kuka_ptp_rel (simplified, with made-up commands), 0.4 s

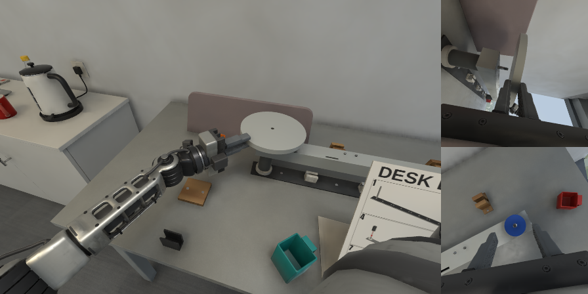R joints 79 136 -92 66 -73 59 -12, -22 -797 941, 22 -36 -91, -86 -51 0, 62. L joints 50 -4 -72 67 -43 25 -1, 422 -277 920, 1 -100 1, 0 1 100, 14. Torso joints 365. Base. Head -28 42. Camera 114 -40 1245, 66 -35 -67, -47 -88 0

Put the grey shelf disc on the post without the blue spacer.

L: PTP_REL {A1 -1.86, A2 -0.81, A3 1.02, A4 -2.32, A5 0.21, A6 1.81, A7 -2.59}
L: GRIP(0.0)
